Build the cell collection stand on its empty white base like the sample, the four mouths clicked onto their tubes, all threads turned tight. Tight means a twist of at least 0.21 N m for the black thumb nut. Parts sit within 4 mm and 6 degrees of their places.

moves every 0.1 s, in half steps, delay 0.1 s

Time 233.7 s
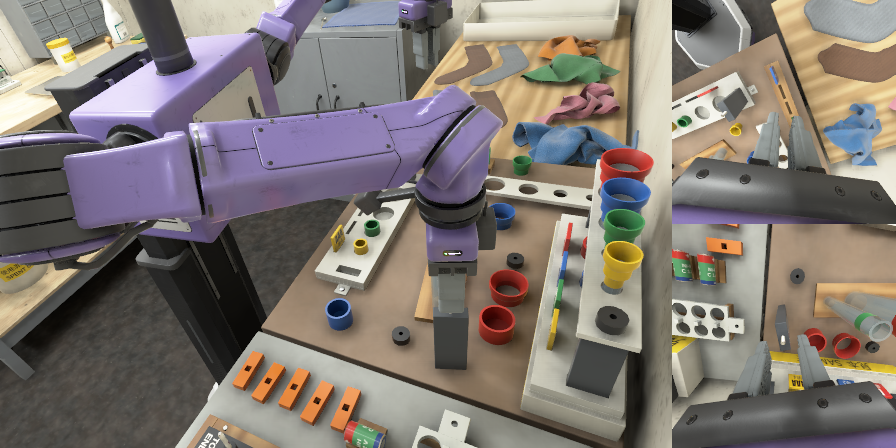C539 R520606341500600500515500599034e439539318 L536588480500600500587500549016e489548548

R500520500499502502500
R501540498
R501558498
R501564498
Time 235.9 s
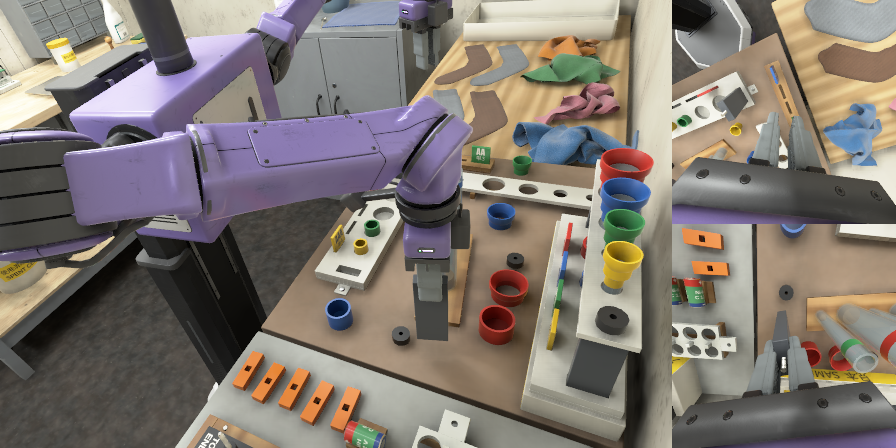C539 R513611350500600500522500598015e438538318 L536588480500600500587500549016e489548547

R421482609499520502500e478458521
R419484611501520502500e483456526
R419484611502520501500e484454529
R419484609502520501500e488452536
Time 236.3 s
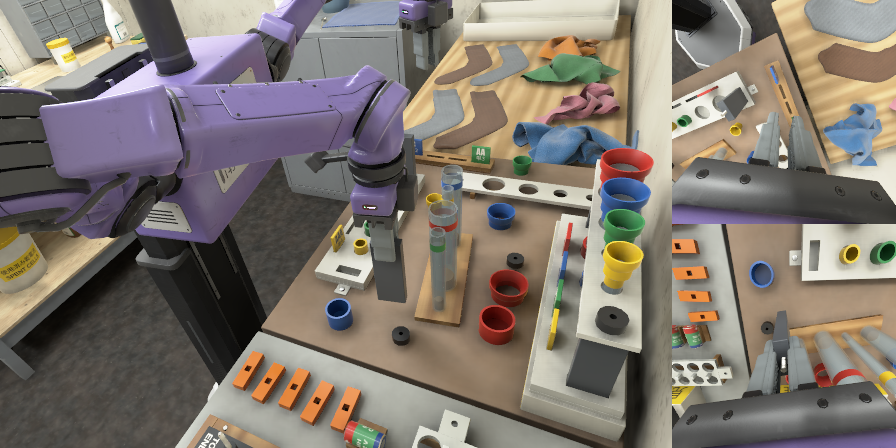C539 R501608367500600499533501595015e434531321 L536588480500600500587500549016e489548547

R422486607502520501500e492454539
R431492595502518501500e498460539
R444502578501514502500e503470536
R461518552499510502500e512482526
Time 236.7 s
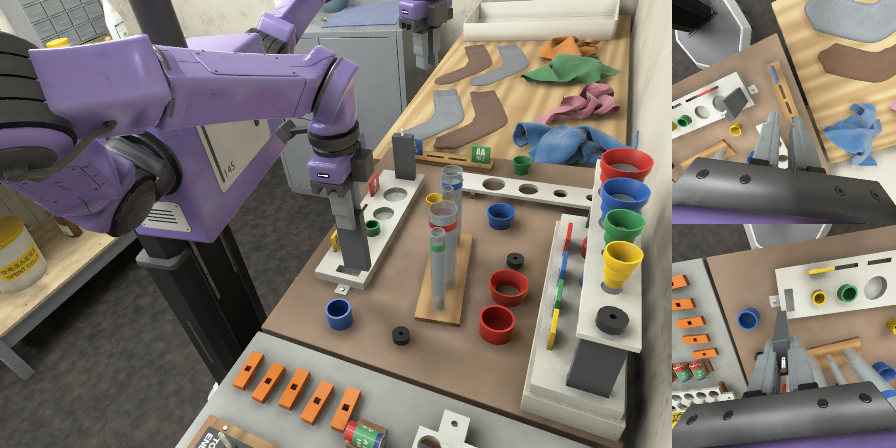C539 R488606384500600500543500590015e433523327 L536588480500600500587500549016e489548547

R477534531
R490538514
R497536505
R499524502
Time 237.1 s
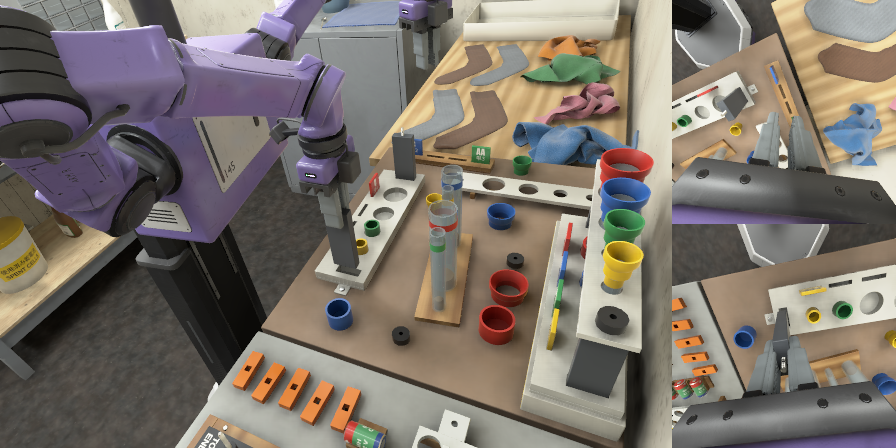C539 R485611389499600499546501589015e435521331 L536588480500600500587500549016e489548547

hold
hold
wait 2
R500500500502500499500
R499504498
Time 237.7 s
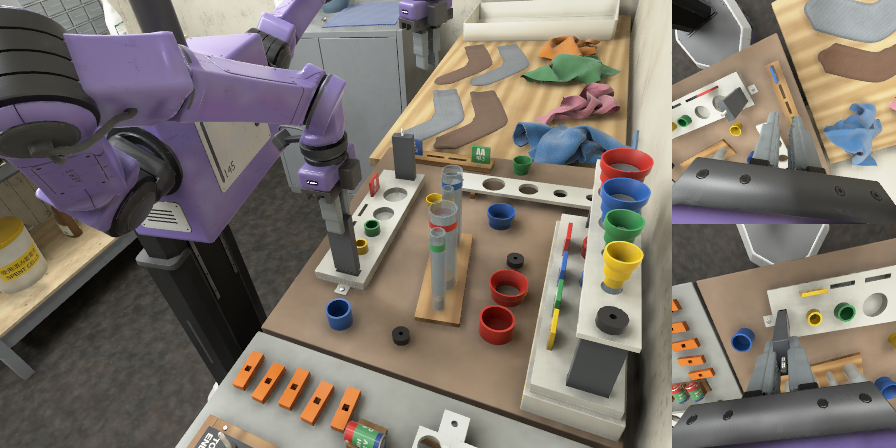C539 R485613389499600500546501589015e437522331 L536588480500600500587500549016e489548547

R499508498
R499510498
R500512500
R500512500
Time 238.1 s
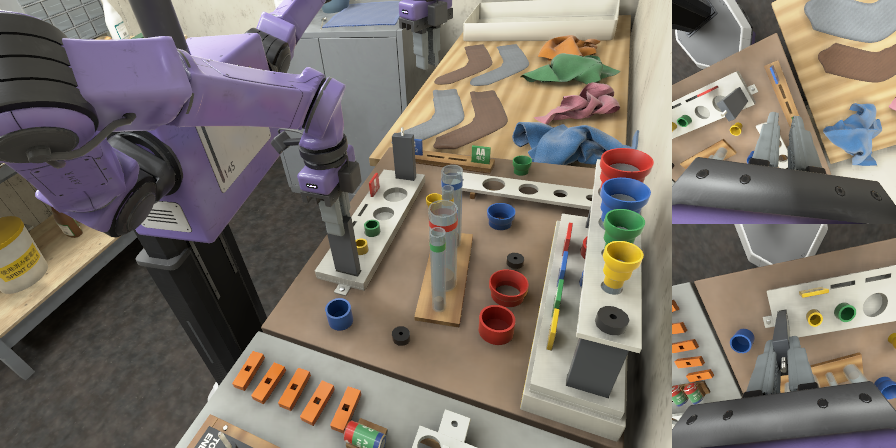C539 R485614389499600501546500589015e437522331 L536588480500600500587500549016e489548548

R500514500
R500514500
R500514500
R500512500
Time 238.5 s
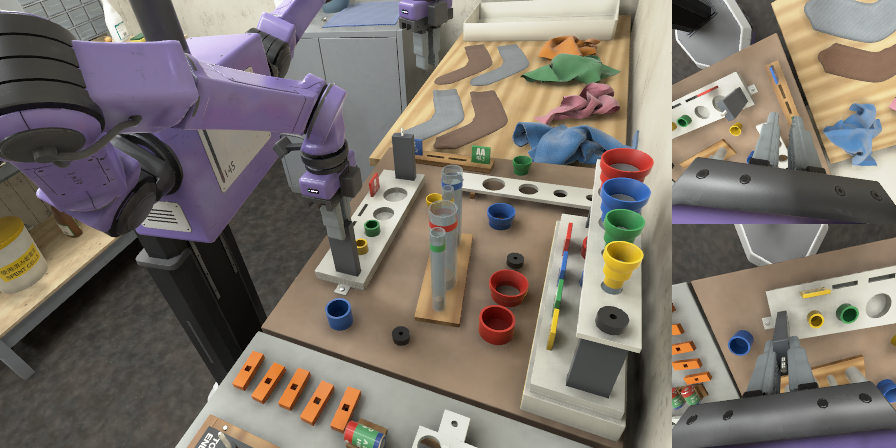C539 R485616389499600501546500589015e438523331 L536588480500600500587500549016e489548548

R500510500
hold
hold
hold
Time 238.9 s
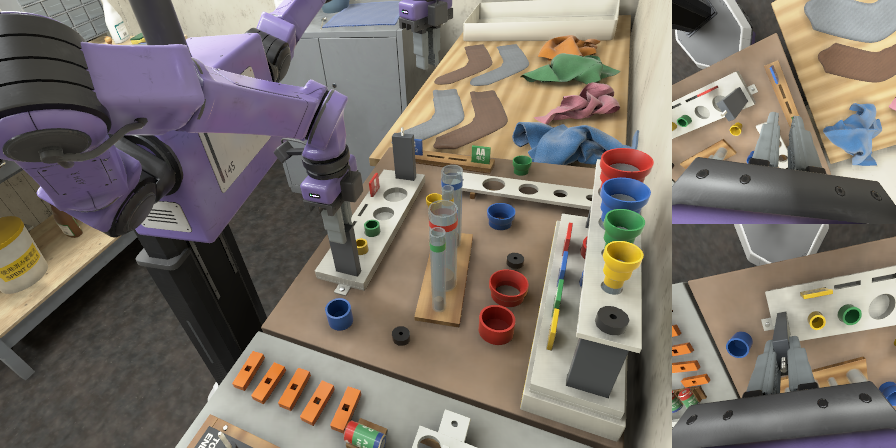C539 R485618389499600501546500589015e439523331 L536588480500600500587500549016e489548547

R498500499501500498510
hold
hold
R500500500
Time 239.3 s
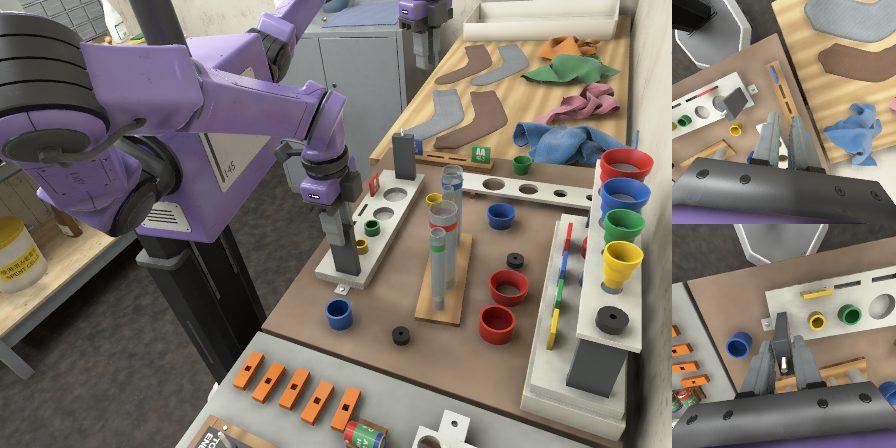C539 R485618389500600501546499589025e438523331 L536588480500600500587500549016e489548547

R500494500
R500468500e485498494
R501434498e467490491
R499406489e448488486
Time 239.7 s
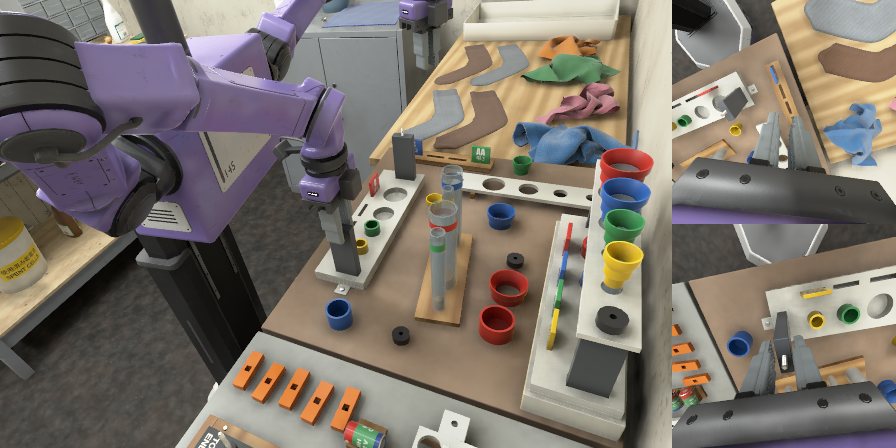C539 R485616389500600501546499589025e438523331 L537588480500600500587500549016e489548547

R494396476e434488482
R486412443e423506463
R480442412e417526447
R479498399e430546438
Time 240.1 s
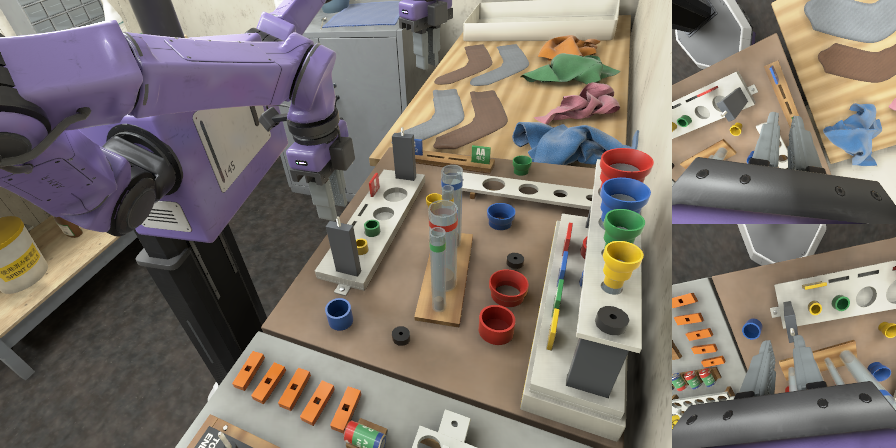C539 R484601384501600501546499589025e428521328 L536588480500600500587500549016e489548548

R482550406499500502535e454558440
R484598427e486560451
R489624447e510556461
R492632467e527550470
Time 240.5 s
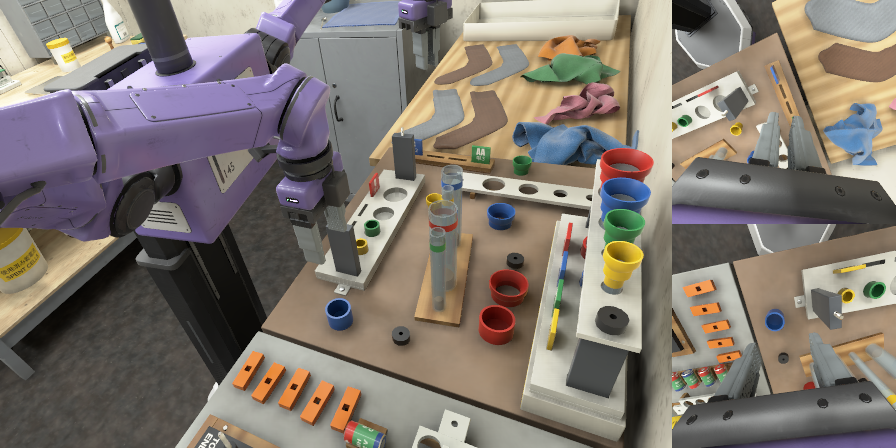C539 R481608369500600501546499589060e419530318 L536588479500600500587500549016e489548548

R494626478498500499500e537544479
R495604488e537534487
R495578495e531524494
R498546499
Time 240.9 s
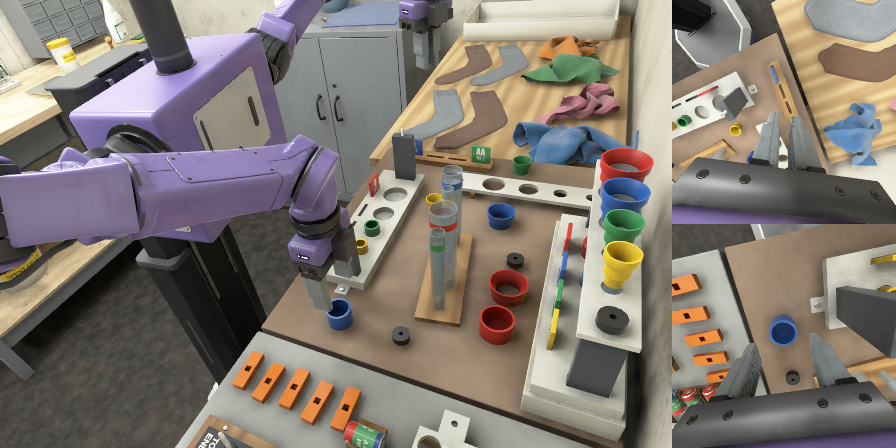C539 R480627366500600501546499589060e424537314 L536588480500600500587500549016e489548548

hold
hold
R500502500
hold
hold
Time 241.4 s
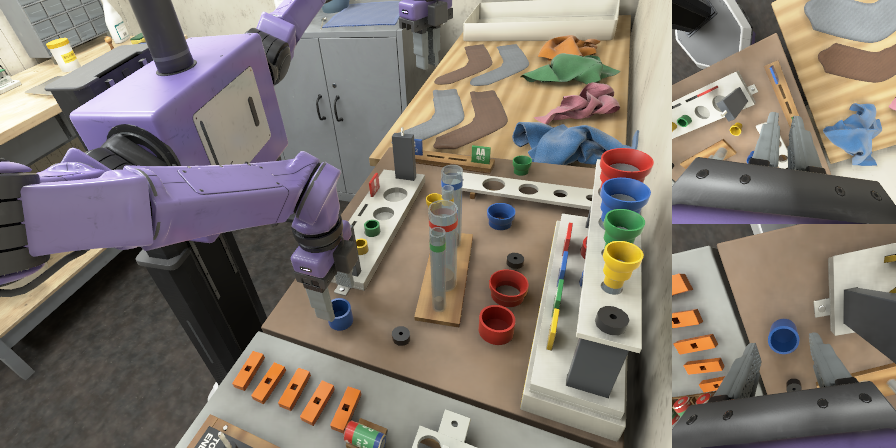C539 R480631366500600500546499589060e426539313 L536588480500600500587500549016e489548547

R500520500
R500540500
R498550499
R498546499
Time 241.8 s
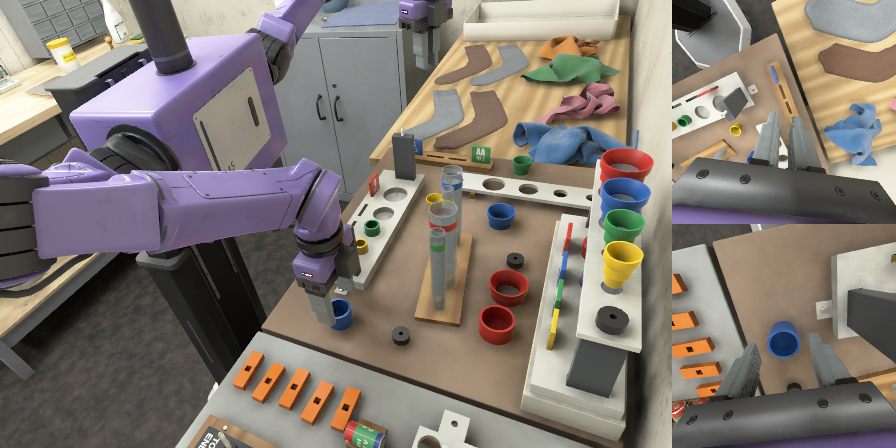C539 R480635366500600500546500589060e428539313 L536588480500600500587500549016e489548547

R498528499
hold
R500504500
R500500500500500500476
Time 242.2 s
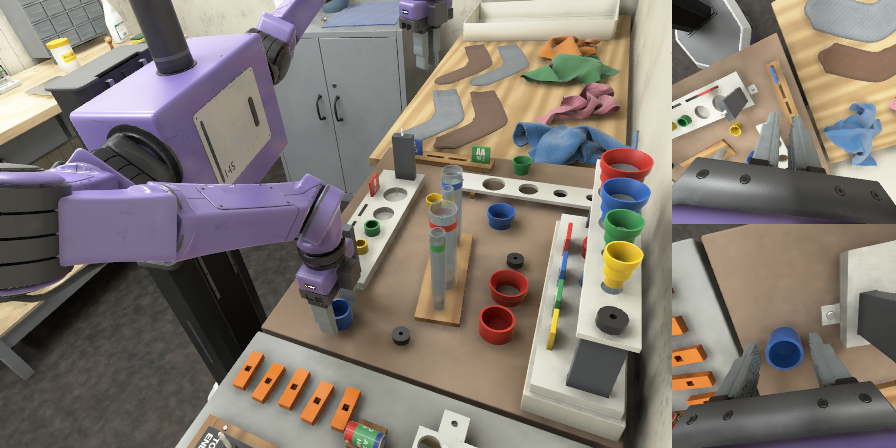C539 R480640366500600500546500589060e431541314 L536588480500600500587500549016e489548547

hold
R500500500
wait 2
R500500500500500500494
hold
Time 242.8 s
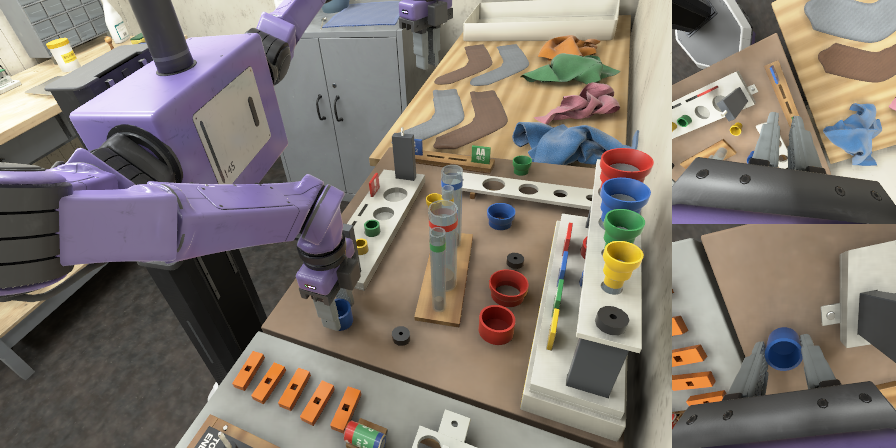C539 R480640366500600500546500589041e431541314 L536588480500600500587500549016e489548547

R500500500
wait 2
R503468503e488494499
R509436506e478480504
R526404517e483464516
R542392530e504452532
R558402545e530452543
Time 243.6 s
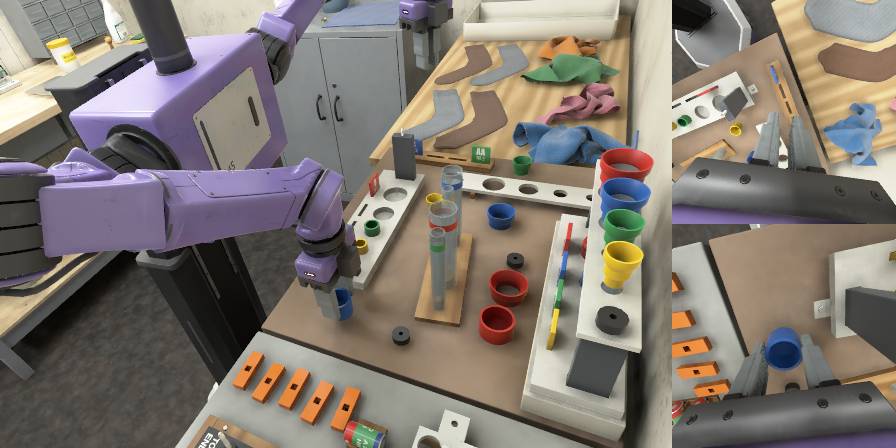C539 R481632366500600500546499589041e428538314 L536588480500600500587500549016e489548547

R569422558e554454554
R579456575e583466568
R585486593e603478577
R580508610e613490588
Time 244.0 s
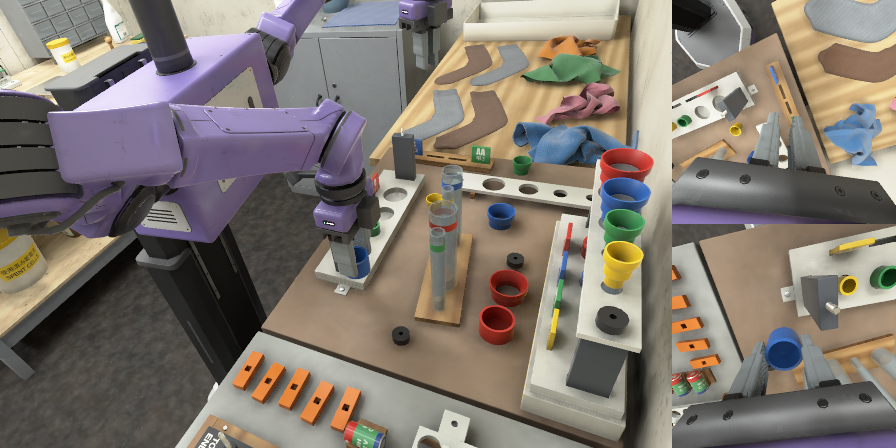C539 R492618375500600500546500589041e435530322 L536588480500600500587500549016e489548547

R573518623e610498594
R556522631e598502599
R540522637e585504601
R520520640e572506604
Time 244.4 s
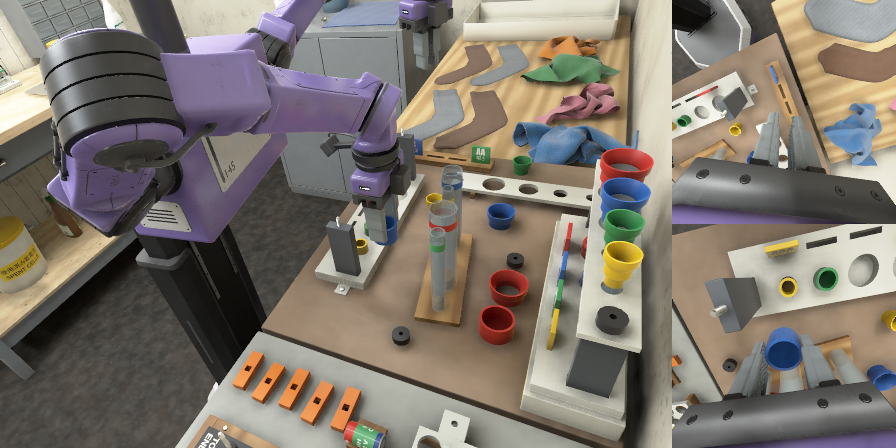C539 R504620393499600500546501589041e453529337 L537588480500600500587500549016e489548547

R504520640e559506603
R490524630e549508596
R484530614
R485540581
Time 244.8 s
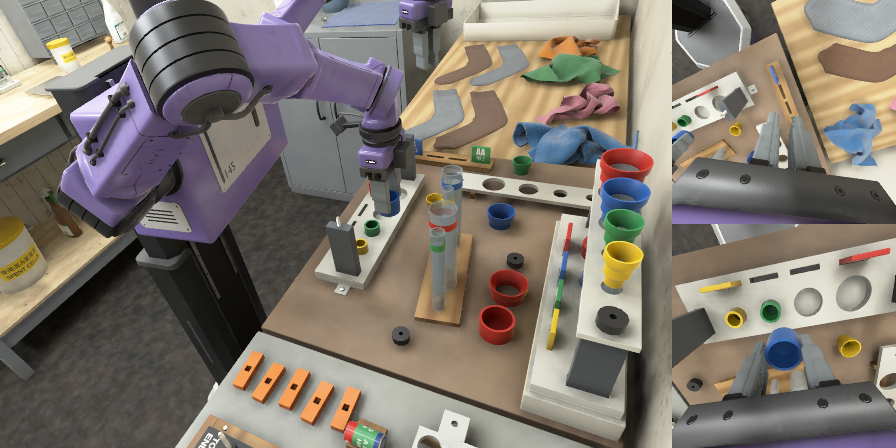C539 R506623416500600500546500589041e464529354 L536588480500600500587500549016e489548547

R488546546
R494546521
R498540506
R499526502
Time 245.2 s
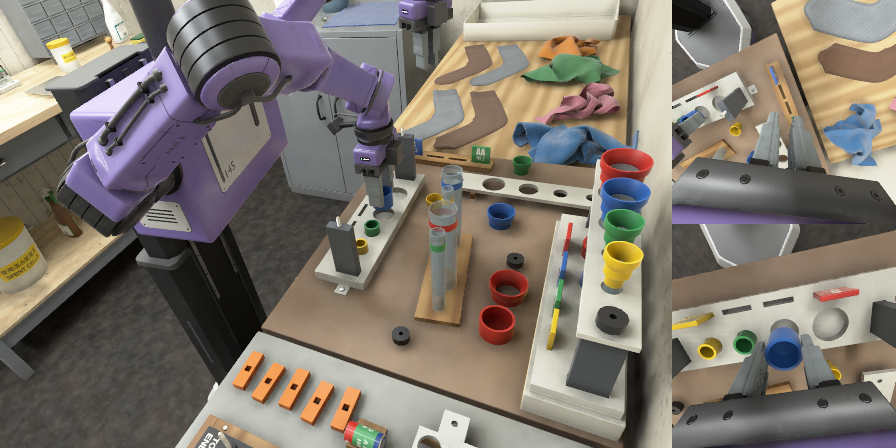C539 R504630426500600500546500589041e468532364 L536588480500600500587500549016e489548547

R498514499
hold
hold
hold
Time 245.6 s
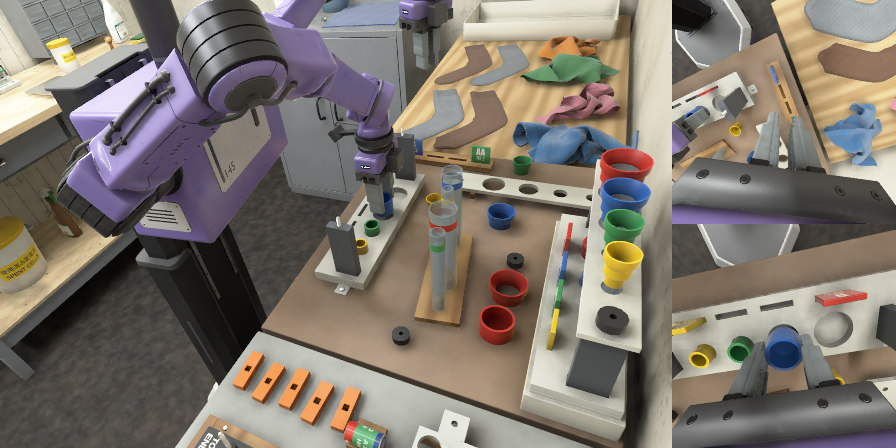C539 R504633427500600500546500589041e469533365 L536588480500600500587500549016e489548547

R501500498
R501502498
R501506498
R500510500
R500512500
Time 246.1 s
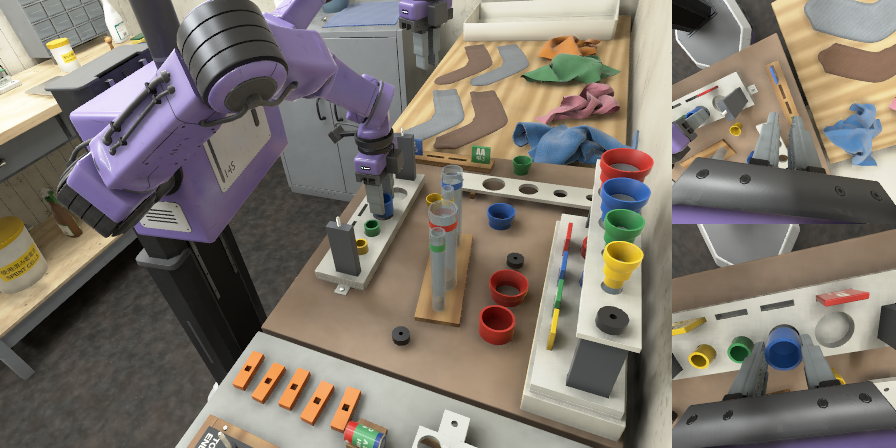C539 R504634426500600500546500589041e469533365 L536588480500600500587500549016e489548547

R500514500e508512500
R500514500
R500514500
R500514500
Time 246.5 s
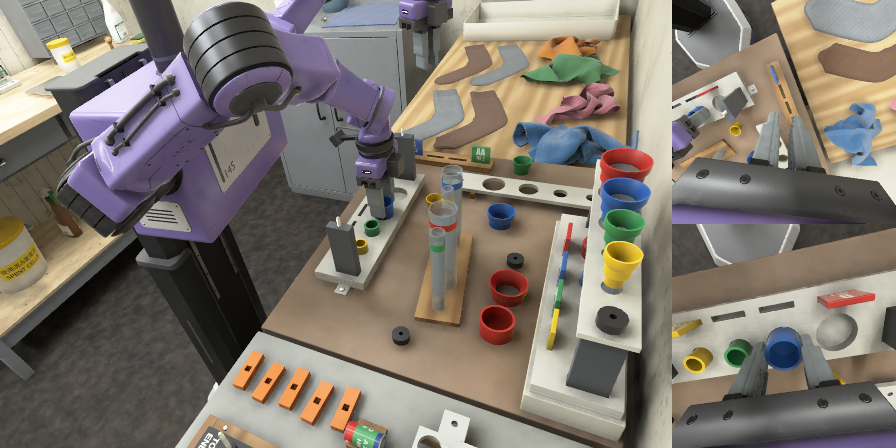C539 R504636426500600500546500589041e470534365 L536588480500600500587500549016e489548547

R500514500
R500514500
hold
hold
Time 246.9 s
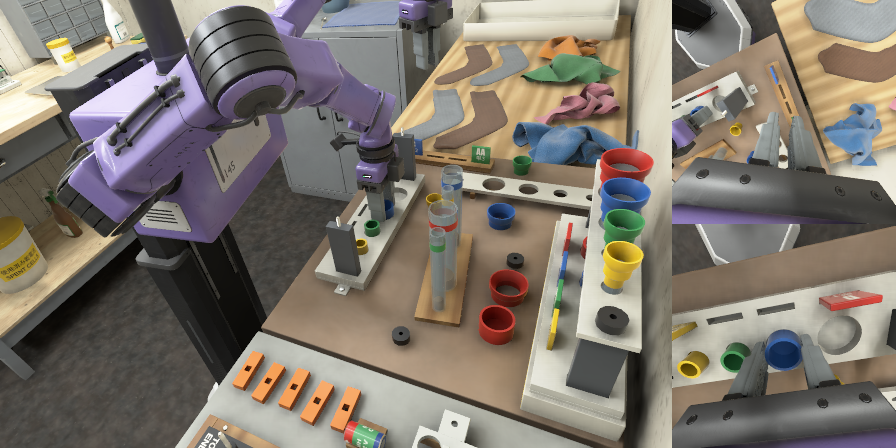C539 R504638426500600500546500589041e471535365 L536588480500600500587500549016e489548548

hold
R498502499500500500510
hold
hold
hold
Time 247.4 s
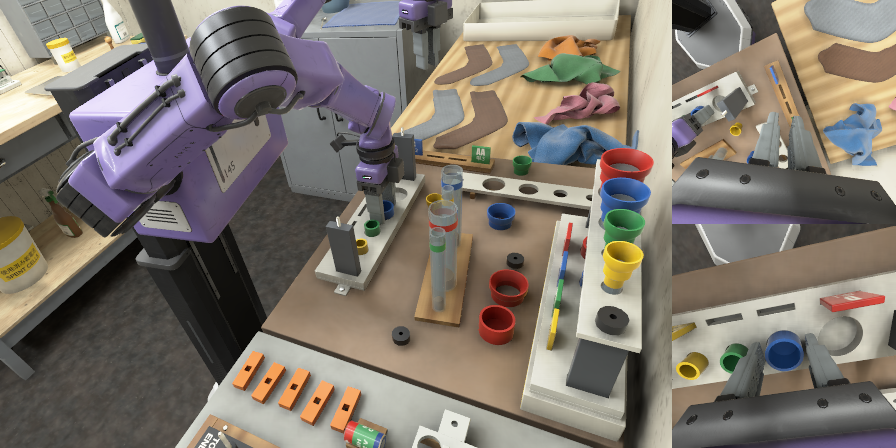C539 R504639426500600500546500589051e471536366 L536588480500600500587500549016e489548548

R501494498
R501468496
R505436491500498500500
R515410469500494500500e469470454
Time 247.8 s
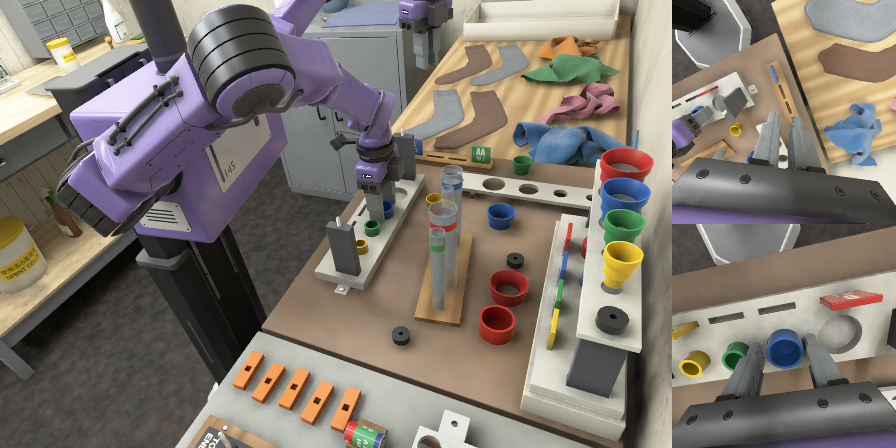C539 R504636426500600500546500589051e471535365 L536588480500600500587500549016e489548548

R527398445500488500500e464474434
R538396421500484500500e461482421
R545398409500482500517e459486421
R547400401500480500500
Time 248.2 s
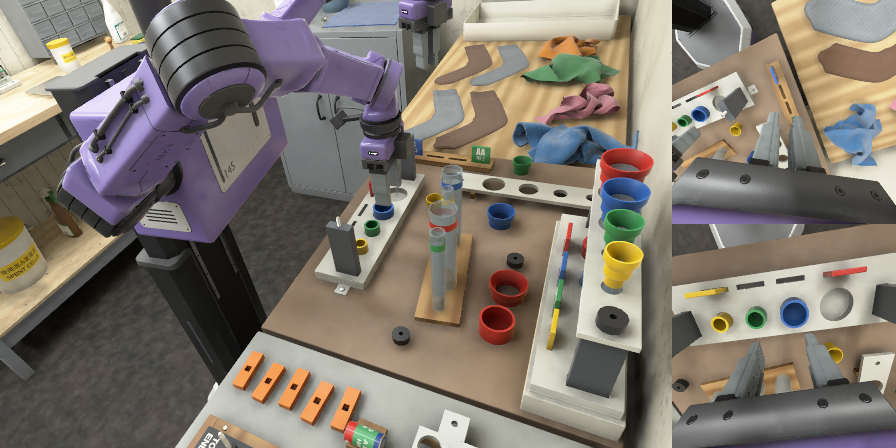C539 R508620418500600501540499592052e465530356 L536588480500600500587500549016e489548547

R547402401499480502500
R548404399499478502500
R548410397498478501500e470502450
R553430388498478499500e478514451
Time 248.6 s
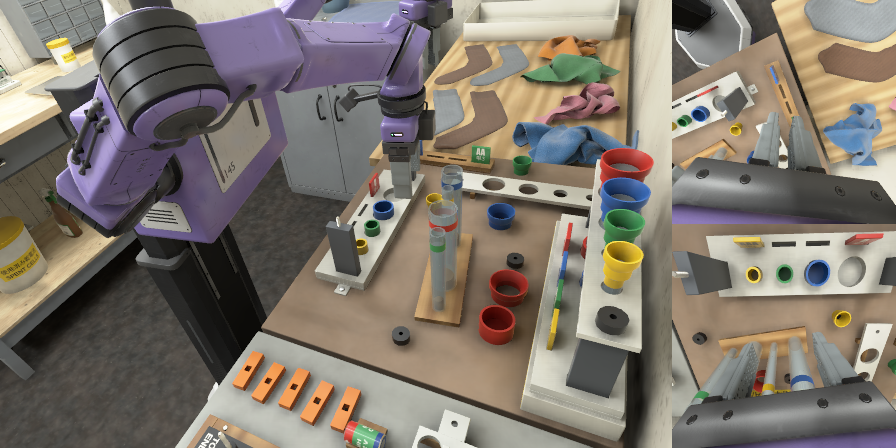C539 R516604401500600501529499596068e459529345 L536588480500600500587500549016e489548547

R557456379498476499500e486526451
R562480370500474500500e494534453
R562492368500474500500e501540459
R561502371498474499500e505540466
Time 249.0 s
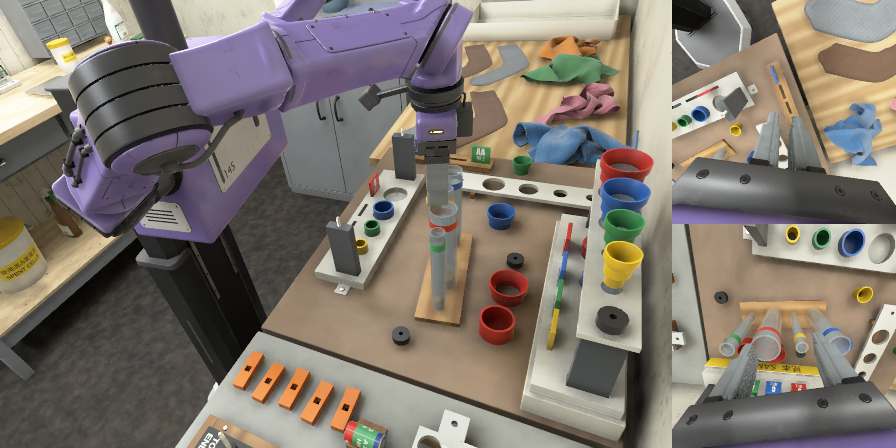C539 R525597382500600501515499599068e455532337 L536588480500600500587500549016e489548547

R557512381498476499500e509542473
R547540401498480499500e514546477
R538574421498484499500e516554477
R529606437498488499500e520560479
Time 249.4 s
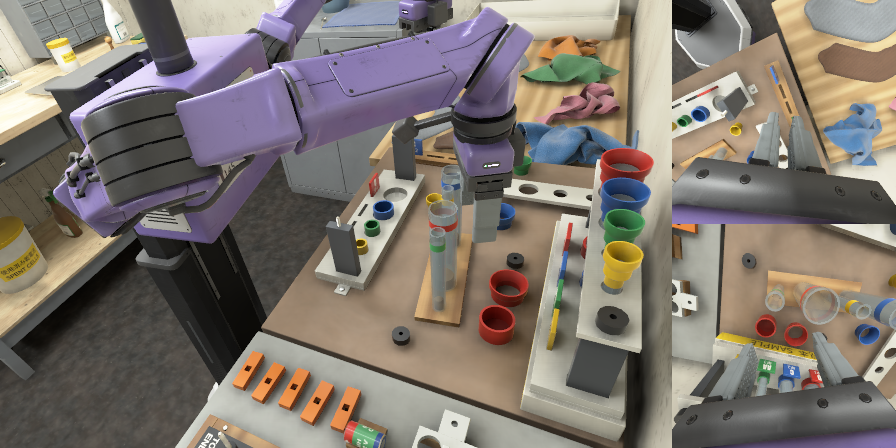C539 R534600363500600501502499600068e456539331 L536588480500600500587500549016e489548547

R525624447498490499500e520566480
R520630458500492500500e521566485
R517624467500492500500e520566489
R511602480
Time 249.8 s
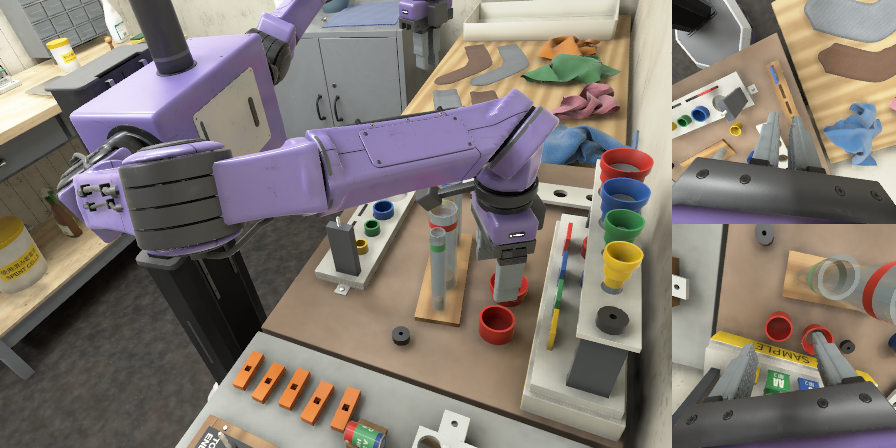C539 R538619355499600500496500600068e460549328 L536588480500600500587500549016e489548547

R505576489
R501544496
R500520500
hold
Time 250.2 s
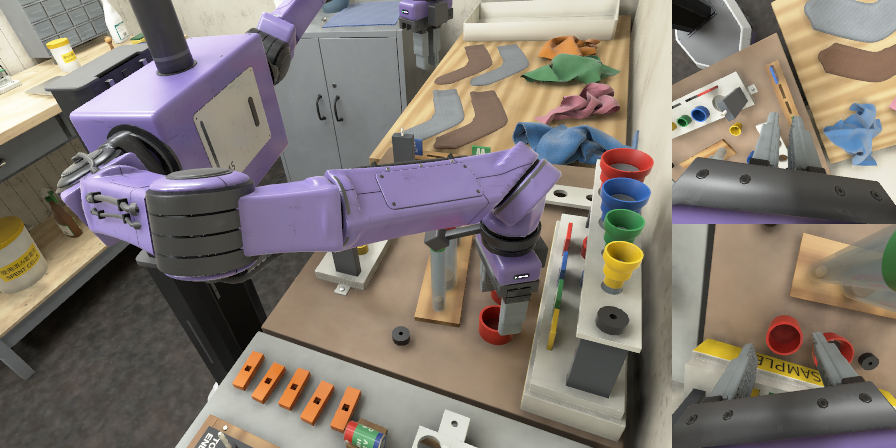C539 R539631353499600500495500600068e462556327 L536588480500600500587500549016e489548547

hold
hold
R499520502501500498500
R498540501499502498500
R498550501
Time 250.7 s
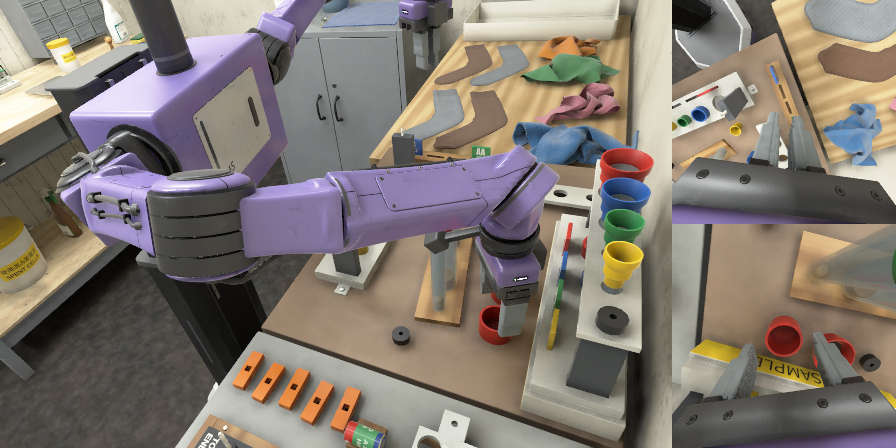C539 R539633353500600500495500600068e462557327 L536588480500600500587500549016e489548547

R498544499
R499530502
hold
hold
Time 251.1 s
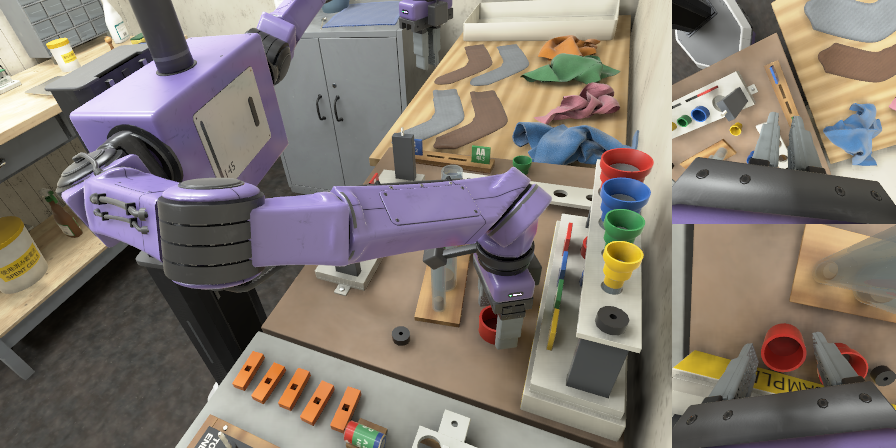C539 R539640353500600500496500600068e463559327 L536588480500600500587500549016e489548547

R500500500500500500476
hold
hold
hold
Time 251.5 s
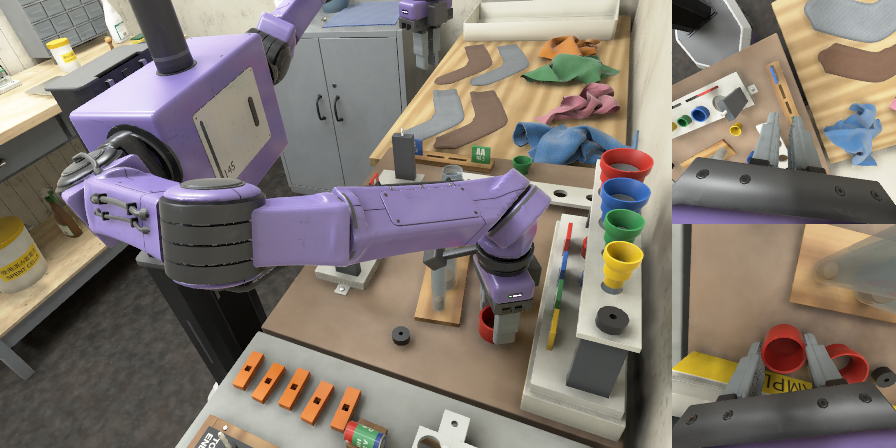C539 R539640353500600500496500600049e463559328 L536588480500600500587500549016e489548547

hold
R498500499500500500494
hold
hold
R500500500
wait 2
R501468502e493492496
R502436507
R505404526500502500500
R509390550500504500500
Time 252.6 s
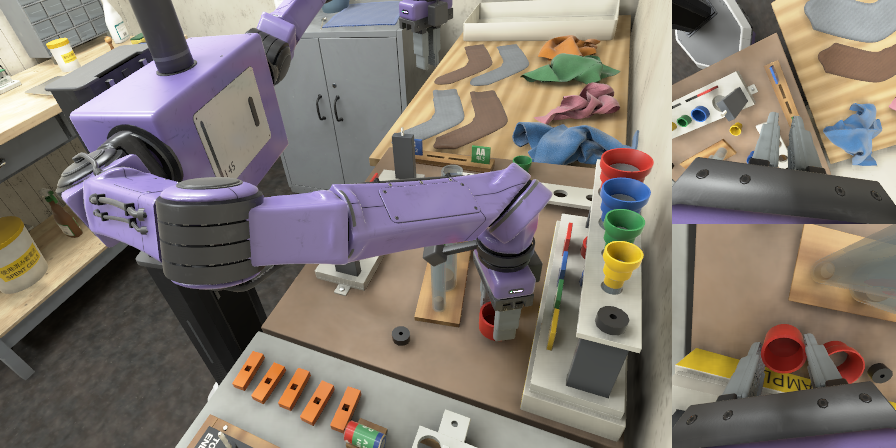C539 R539636353500600500496500600049e463558327 L537588480500600500587500549016e489548547

R509388573500506500500
R510390587500508500500e515446545
R506392593500510500500e514448549
R499394595500510500500e511448551
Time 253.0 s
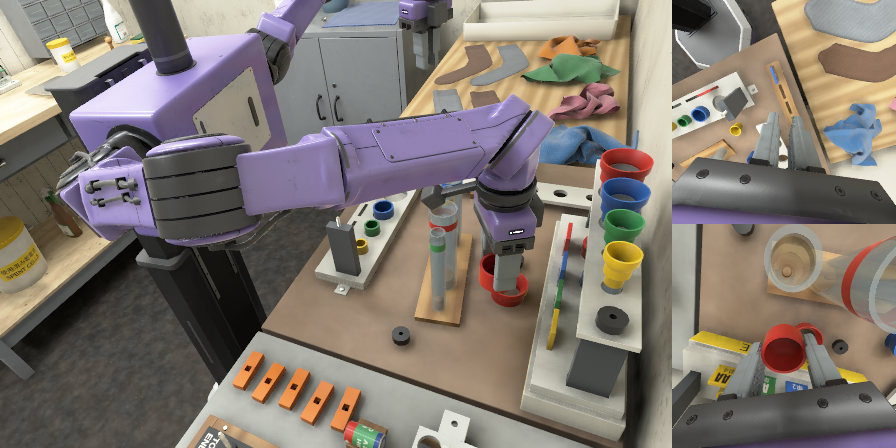C539 R541619363501600500498500600049e464549332 L536588480500600500587500549016e489548547

R493394595500510500500e508446554
R488398598500508500500
R482414607500508500500
R473434615500510500500
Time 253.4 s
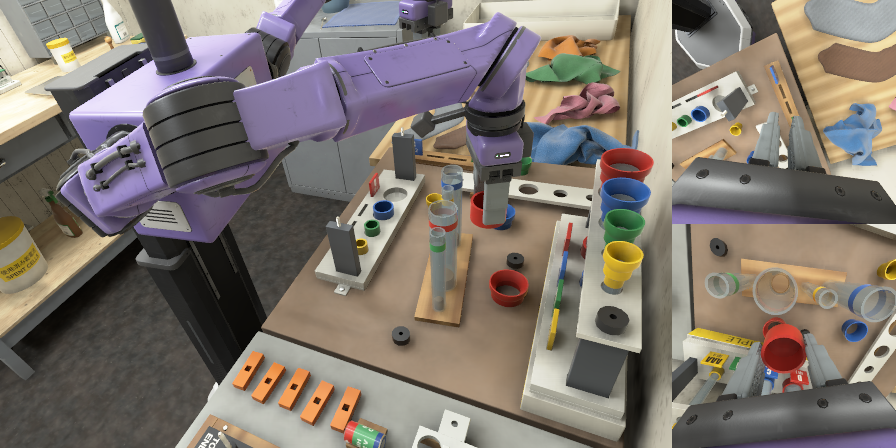C539 R540601378501600499504501600049e465540341 L536588480500600500587500549016e489548547

R464460625500512500500e503464559
R457482629502512501500
R449500629502510501500
R446514624502510501500
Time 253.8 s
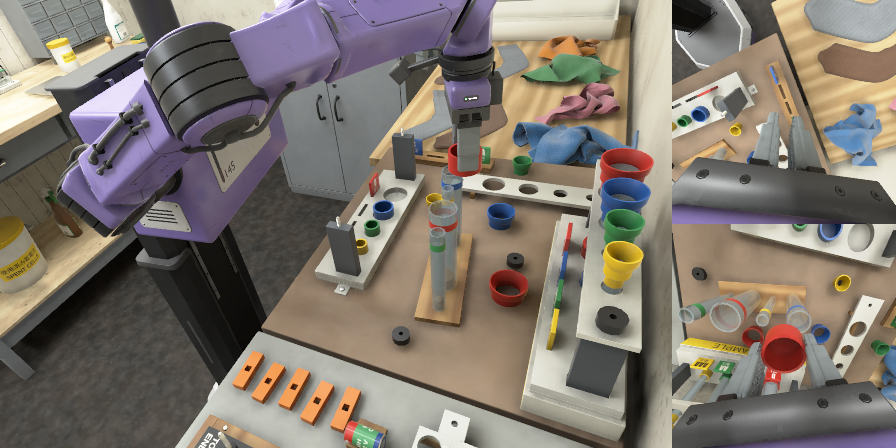C539 R535593398501600499510501599049e466533351 L536588480500600500587500549016e489548547

R444540615500508500500e509488550
R445566603500508500500e515502545
R447588596500506500500e520512543
R447596589502506501500e521516545
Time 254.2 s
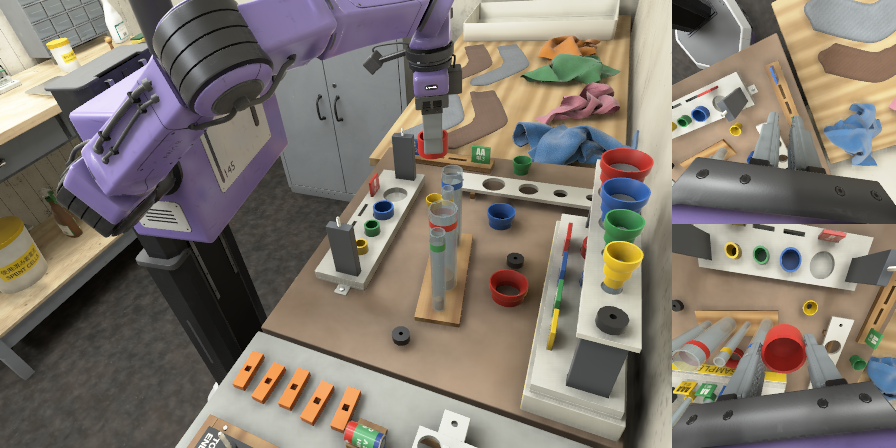C539 R526598417501600499515501599049e467531360 L536588480500600500587500549016e489548547

R446598587502506501500e522518549
R444598586500506500500e520520555
R448596579501506498500e520522557
R452594570e519526553
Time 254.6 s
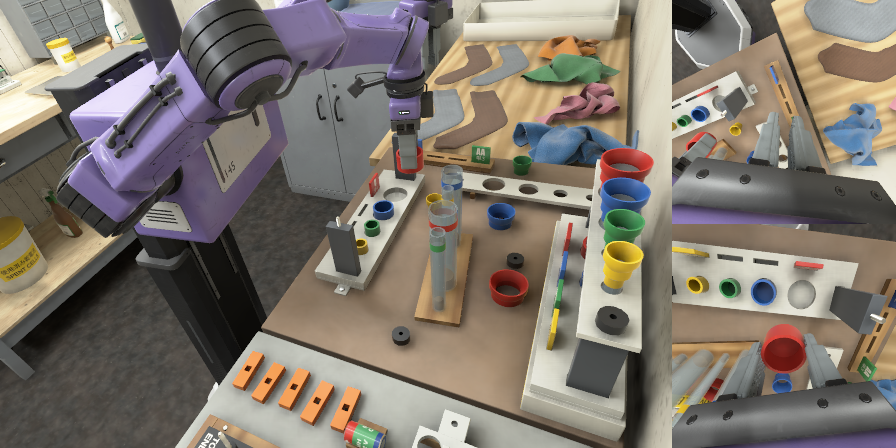C539 R518614432500600499519501598049e470533368 L536588480500600500587500549016e489548547

R467582547
R481568526502502501500
R491552510
R497540503
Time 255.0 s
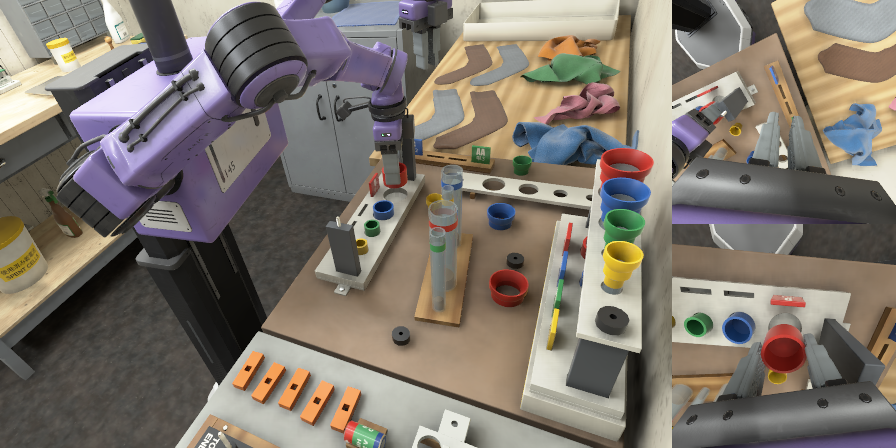C539 R512628441501600499521501598048e473538376 L536588480500600500587500549016e489548547

R498526501
hold
hold
hold
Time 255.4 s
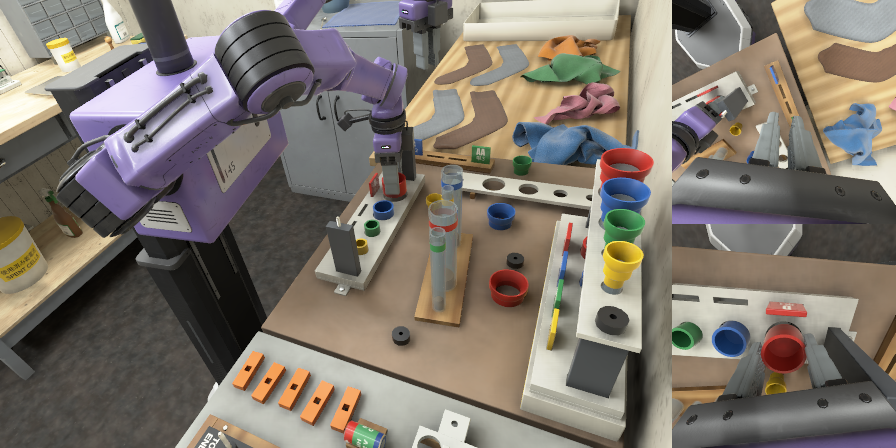C539 R511633442500600499521501598048e474540377 L536588480500600500587500549016e489548547

hold
R501500498
R502504499
R503508497
R501510498
R501512498
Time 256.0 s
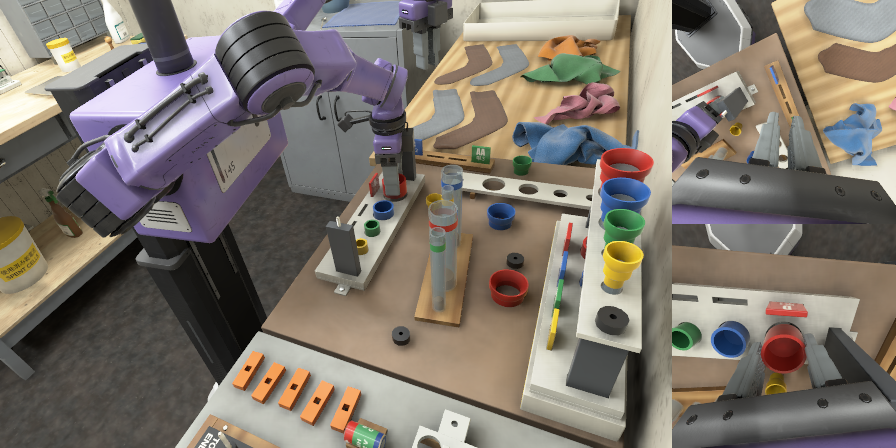C539 R511634441500600499521500598048e475540377 L536588480500600500587500549016e489548547

R500512500
R500514500
R500514500
R500514500
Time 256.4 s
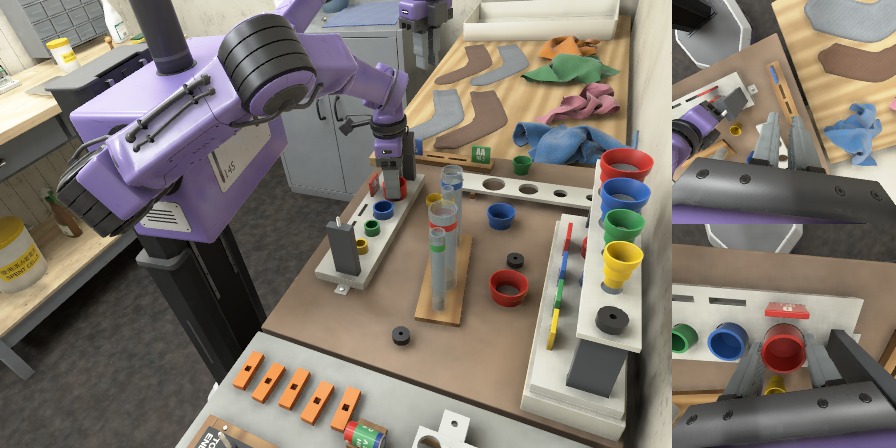C539 R511636441500600499521501598048e475541377 L536588480500600500587500549016e489548547

R500514500
R500512500
hold
hold
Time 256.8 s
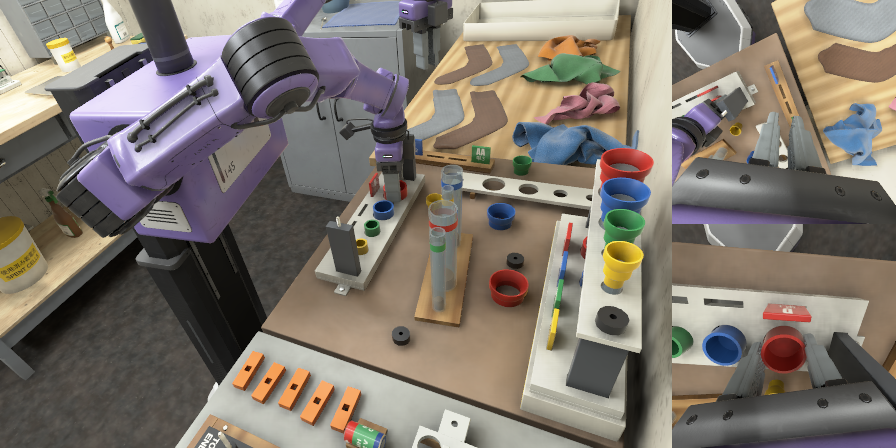C539 R512638441500600499521500598048e475542378 L536588480500600500587500549016e489548547

hold
R498500499500500500511 L494520500500490500508
L487540501500478500500
L481564503500466500500
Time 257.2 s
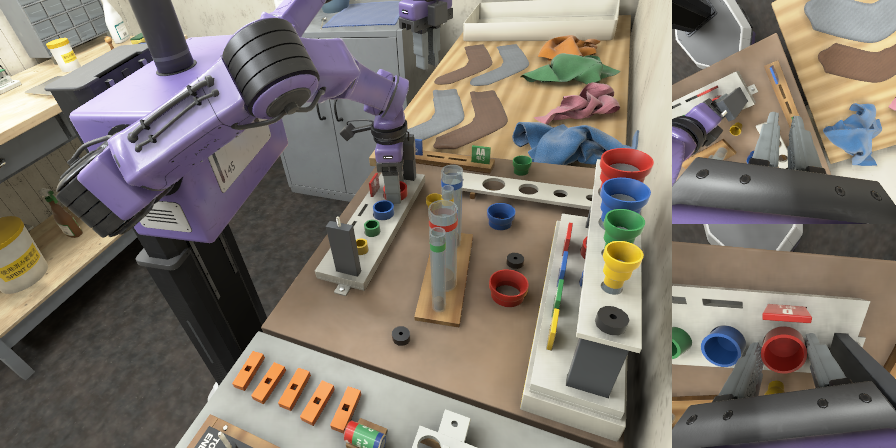C539 R512639441500600499521500598060e475542378 L536588480500600500587500550024e489548548

R500494500e502502494 L476578504500460500500
R501466498e495488488 L474586505500456500500
R499436496e487472480 L474588505500454500500
R496416478500494500500e477458463 L472588505500454500500
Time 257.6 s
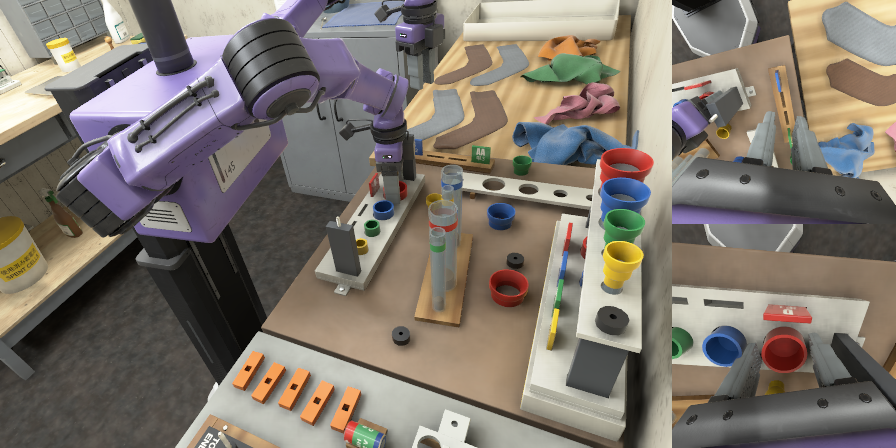C539 R511638441500600499521501598059e475542377 L533600480500600500575500566024e488554551

R488416453500488500500e472454443 L472588505500454500500
R479428416500480500500e466456412 L476590504500462500500
R472438387500474500500e458462385 L481590501500470500500
R468448365499468502500e448470370 L490576499500482500500
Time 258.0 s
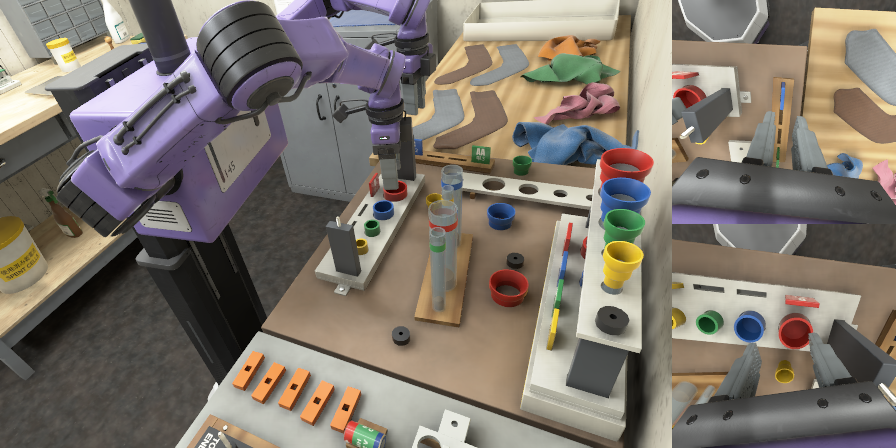C539 R510624436501600500516500599059e471535369 L529615481500600500556500583024e486562554

R466452358499466502500e439482366 L494558498500490500500
R466452356499466502500e430490367 L496534499
R464452358499466502500e421498371 L498516501
R464452358498466501500e413506377
